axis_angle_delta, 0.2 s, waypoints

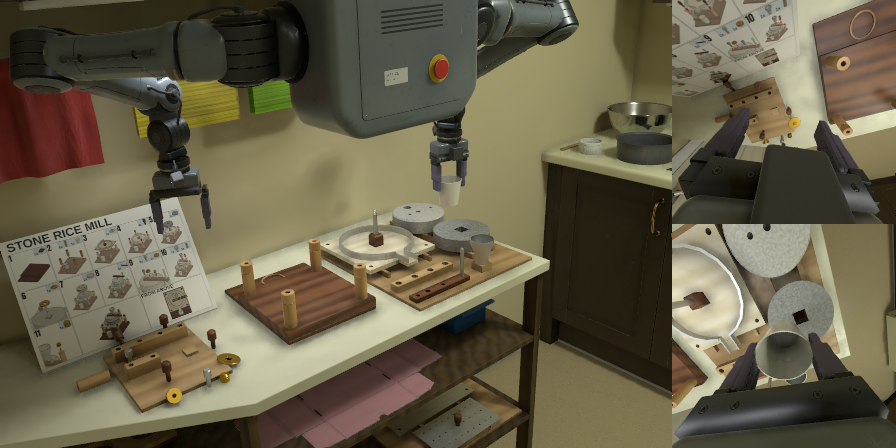R 296 -469 208, 0 0 -100, -21 -98 0, 67. L 385 265 271, 0 0 -100, -48 -88 0, 94. Base. Camera -892 721 776, 77 -52 -37, -58 -81 -6

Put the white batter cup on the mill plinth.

right position: 0.8 5.4 0.7; rotation: -0.01 0.00 1.00 4.8; gripper: 6.2
left position: 0.0 0.0 0.0
base: 0.0 0.0 0.0
